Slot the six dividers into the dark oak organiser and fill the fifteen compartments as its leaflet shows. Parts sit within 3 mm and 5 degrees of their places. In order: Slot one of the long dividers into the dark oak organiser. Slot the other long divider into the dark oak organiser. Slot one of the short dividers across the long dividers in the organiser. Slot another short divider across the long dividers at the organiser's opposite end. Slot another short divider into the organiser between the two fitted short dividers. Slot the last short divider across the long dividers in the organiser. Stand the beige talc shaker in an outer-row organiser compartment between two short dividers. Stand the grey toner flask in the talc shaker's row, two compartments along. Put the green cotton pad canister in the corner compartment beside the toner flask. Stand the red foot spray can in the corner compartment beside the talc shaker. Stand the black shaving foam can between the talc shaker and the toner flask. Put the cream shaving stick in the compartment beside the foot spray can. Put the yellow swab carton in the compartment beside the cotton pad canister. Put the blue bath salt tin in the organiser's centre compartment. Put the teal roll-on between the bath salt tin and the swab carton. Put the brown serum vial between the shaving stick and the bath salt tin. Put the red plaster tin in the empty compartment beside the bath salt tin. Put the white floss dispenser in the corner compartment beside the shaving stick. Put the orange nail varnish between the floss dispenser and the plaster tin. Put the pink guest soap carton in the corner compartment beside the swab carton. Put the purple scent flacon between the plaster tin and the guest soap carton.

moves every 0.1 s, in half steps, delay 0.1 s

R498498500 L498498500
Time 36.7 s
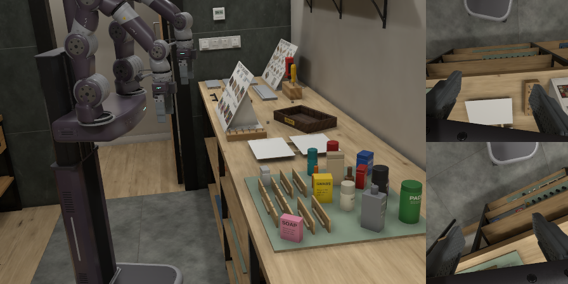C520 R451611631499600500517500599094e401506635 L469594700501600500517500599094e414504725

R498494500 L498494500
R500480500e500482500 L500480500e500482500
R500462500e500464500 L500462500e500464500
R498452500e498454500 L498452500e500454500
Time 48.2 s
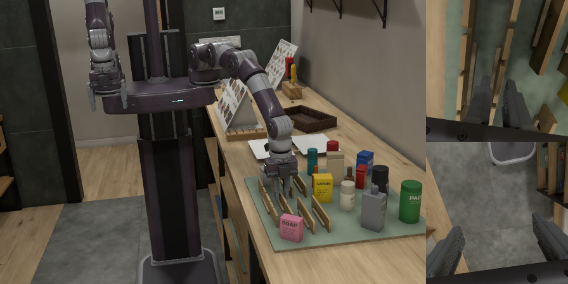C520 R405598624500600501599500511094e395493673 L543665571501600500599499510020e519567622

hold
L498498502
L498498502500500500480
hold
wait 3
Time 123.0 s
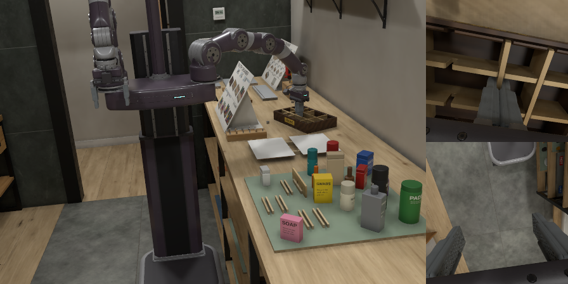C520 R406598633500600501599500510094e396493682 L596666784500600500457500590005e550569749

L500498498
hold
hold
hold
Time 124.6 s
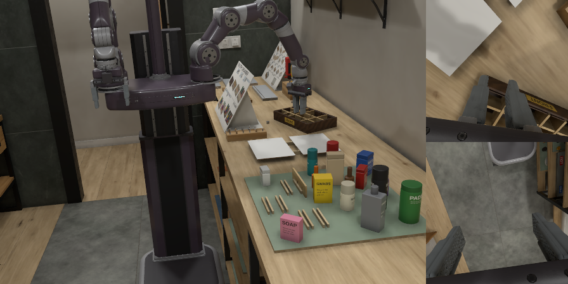C520 R406598633500600501599500510094e396493682 L587646731501600501431500573026e549531719

L473486367498472502500
L473484365496472501500
L471484365496472501500
L471486367498472500500
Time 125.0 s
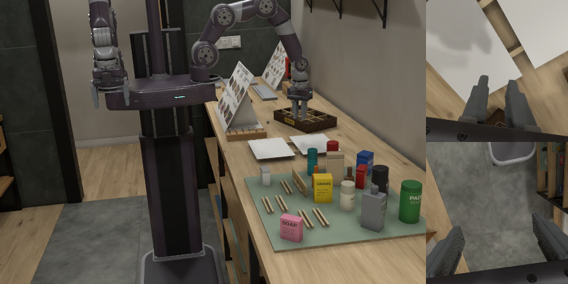C520 R406598633500600501599500510094e396493682 L582643703501600500418500557026e547526702

L473486367498472500500
L475486366498472500500
L473486367498472500500
L473486367496472501500
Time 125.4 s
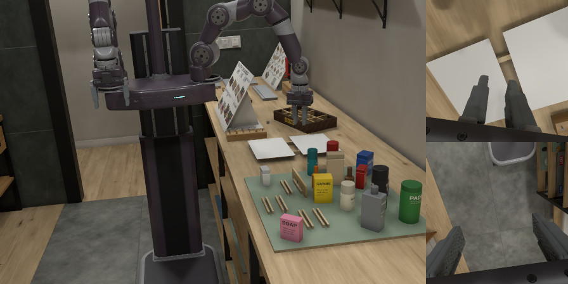C520 R406598633500600501599500510094e396493682 L577640675501600501408500539026e542524685

L473486367496472501500
L473486367498472500500
L471486367498474500500
L473486367498474500500
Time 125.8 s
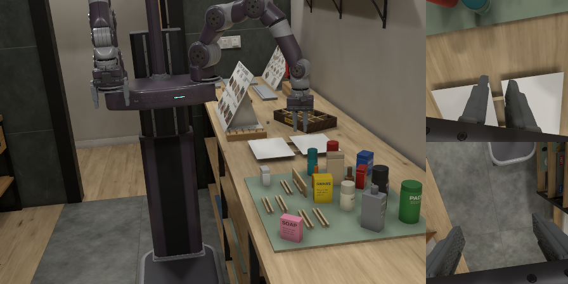C520 R406598633500600501599500510094e396493682 L572638647500600500402500520026e537525669

L473490367498474500500
L474496369496476499500
L474506371496478499500
L475516376498480500500
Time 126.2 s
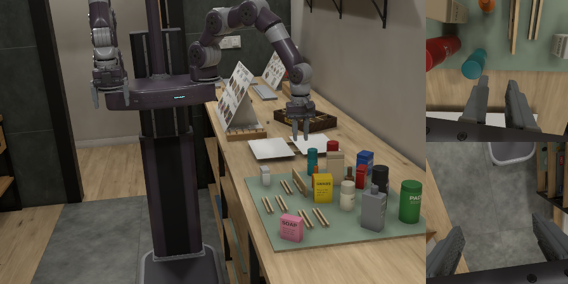C520 R406598633500600501599500510094e396493682 L567637619501600500400501502026e533531655

L477530388498482500500
L481540406498486498500
L484542436498492498500
L489536463496496499500
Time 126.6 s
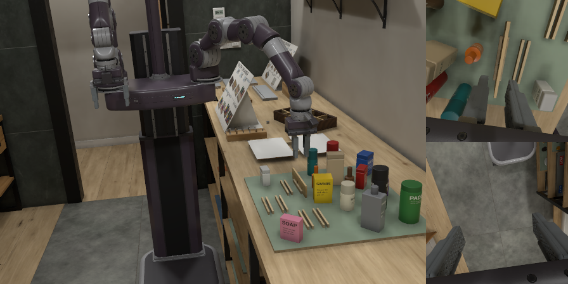C520 R406598632500600501599500510094e396493682 L564645599501600500400501492026e531545643

L495520485
hold
L498498500500500500500
hold
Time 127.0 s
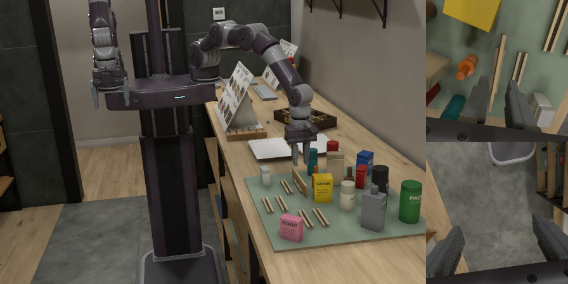C520 R406598633500600501599500510094e396493682 L563648597501600499400501491026e531548642

hold
hold
hold
L497498505
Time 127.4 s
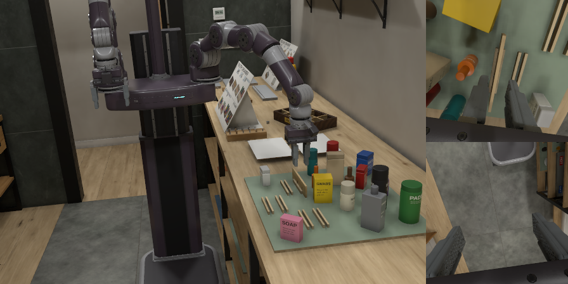C520 R406598633500600501599500510094e396493682 L563648597501600499400501491026e531548642

L497498507
hold
L498496502
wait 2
L498510500
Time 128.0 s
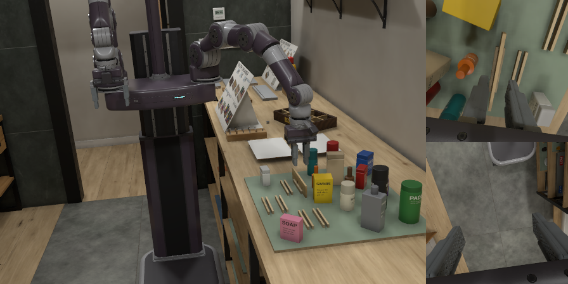C520 R406598633500600501599500510094e396493682 L563648597501600499400501491026e531548642

L500522498500498500500
L500534498
L500540498
L498542500
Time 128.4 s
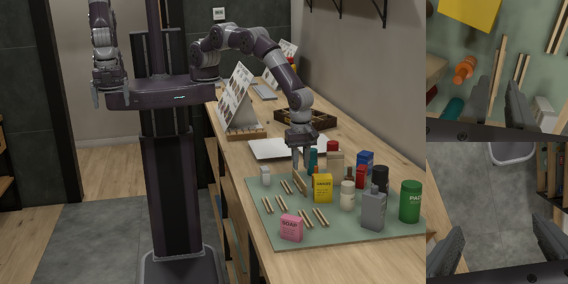C520 R406598633500600501599500510094e396493682 L563654597501600500400500490026e531554641

L498538500
L498532500
L498526500
L498520502
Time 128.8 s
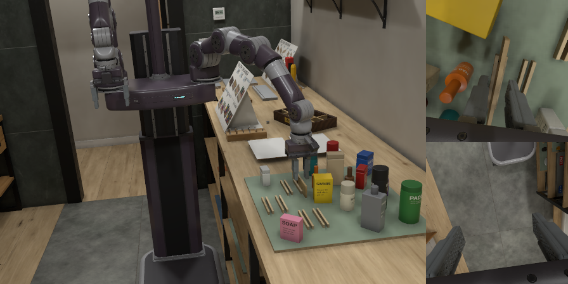C520 R406598633500600501599500510094e396493682 L563662596500600500400500490026e532561640

L498514502
hold
hold
L498496500
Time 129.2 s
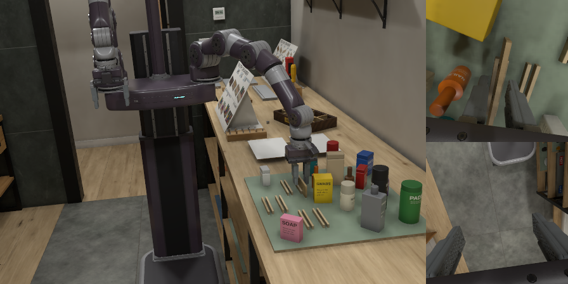C520 R406598633500600501599500510094e396493682 L563665596501600499400501490026e532563640

hold
L498498500498500500474
hold
hold
hold
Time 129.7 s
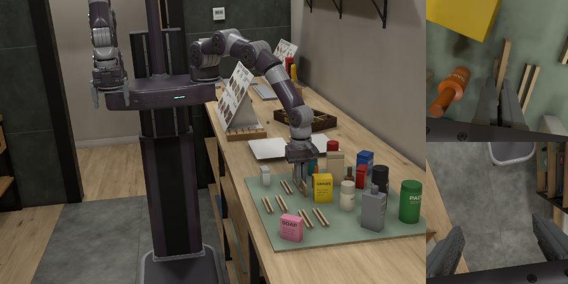C520 R406598633500600501599500510094e396493682 L563665596500600499401500490005e532562640

hold
hold
L498468502
L498440509
L496424531500504500500
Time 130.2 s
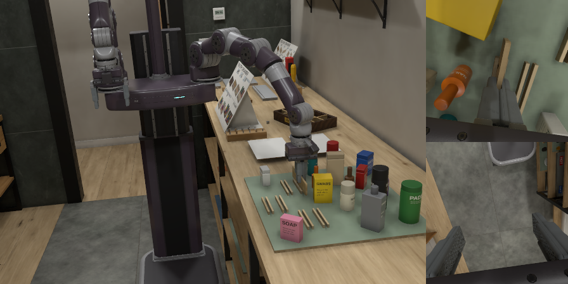C520 R406598632500600501599500510094e396493682 L563659597501600498400501490005e532557641

L492424558502508500500
L492430579502510500500
L492442589502512502500
L494464599502514502500
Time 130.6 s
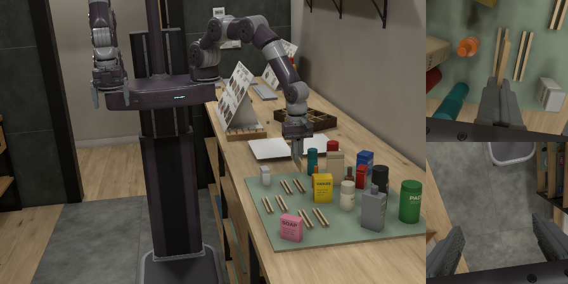C520 R406598633500600501599500510094e396493682 L562645611501600498400501497005e531538649

L499484606502518502500
L504494611502520502500
L506496611502520502500
L511498612502522500500
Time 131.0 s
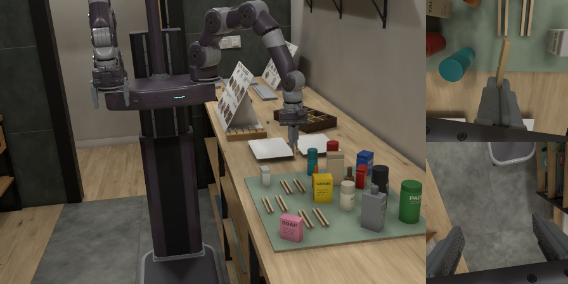C520 R406598633500600501599500510094e396493682 L563643633500600498401500511005e533529661

L513498614502522500500
L517498613502522500500
L518498610502522500500
L522498610502524500500
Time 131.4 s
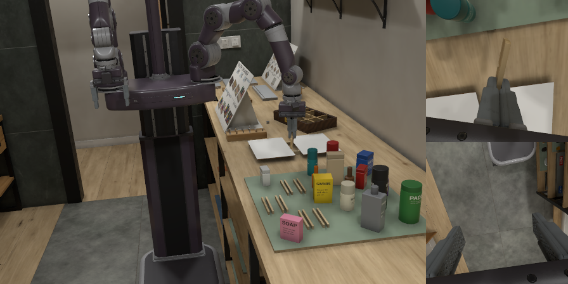C520 R406598633500600501599500510094e396493682 L567643656500600498404501527005e538525674

L525498611502524500500
L528498609504524499500
L528500607504526499500
L532498608502526500500
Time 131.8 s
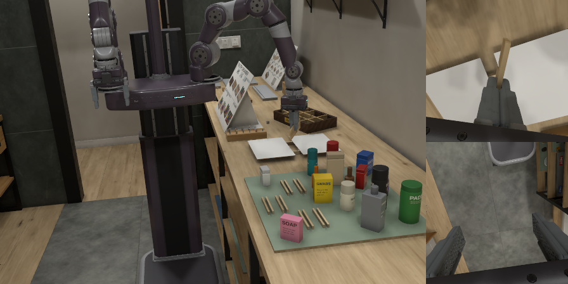C520 R406598633500600501599500510094e396493682 L573644679500600499410501544005e542524688

L534498608502524500500
L534498608502524500500
L534500606502524500500
L534498606502524500500
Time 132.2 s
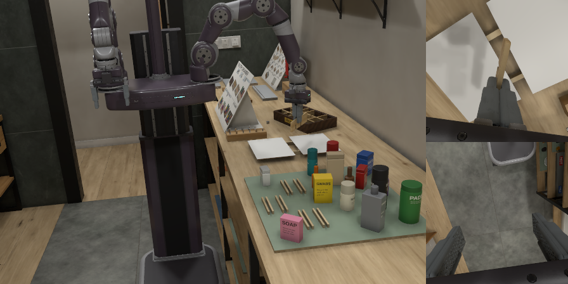C520 R406598633500600501599500510094e396493682 L580644701500600499420501560005e546526702

L536498605504526499500
L536498605504524497500
L536500605502524498500
L536498605502522500500
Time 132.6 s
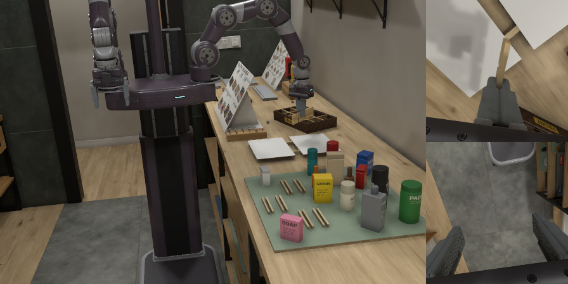C520 R406598633500600501599500510094e396493682 L588644723500600499432501573005e549530715

L536498605502522500500
L534498606502522500500
L534500608502522498500
L532500606502520498500
